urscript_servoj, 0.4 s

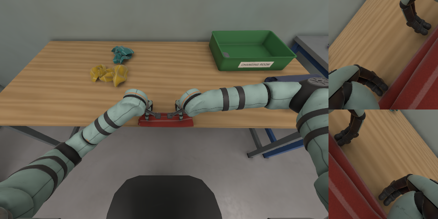R joints 78 46 -85 116 68 -87 113, 453 -71 25, -13 -2 -99, 98 14 -14, 40, tips 13 13 105, 17 66 105, 3 66 105. L joints 39 25 -39 115 61 -121 89, 452 73 24, -14 2 -99, -98 14 14, 41, tips 13 -13 105, 18 -66 105, 3 -66 105. Torso joints 223. Base. Head 0 48. Camera 148 0 533, 55 0 -84, 0 -100 0
servoj([1.3616, 0.8093, -1.4812, 2.0218, 1.1819, -1.5143, 1.9758]) # right
rq_move(127) # right
set_thumb([0.013, 0.013, 0.105]) # right
set_index([0.017, 0.066, 0.105]) # right
set_middle([0.003, 0.066, 0.105]) # right
servoj([0.6843, 0.4298, -0.6770, 2.0007, 1.0579, -2.1146, 1.5603]) # left
rq_move(126) # left
set_thumb([0.013, -0.013, 0.105]) # left
set_index([0.018, -0.066, 0.105]) # left
set_middle([0.003, -0.066, 0.105]) # left
set_torso([0.223])
set_base([0.000, 0.000, 0.0000])
set_head([-0.0007, 0.8390])

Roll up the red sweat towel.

servoj([1.3715, 0.8114, -1.4779, 2.0357, 1.1820, -1.5308, 1.9919]) # right
rq_move(111) # right
set_thumb([0.013, 0.009, 0.105]) # right
set_index([0.017, 0.069, 0.105]) # right
set_middle([0.003, 0.069, 0.105]) # right
servoj([0.6843, 0.4307, -0.6769, 1.9997, 1.0572, -2.1125, 1.5599]) # left
set_head([-0.0019, 0.8389])
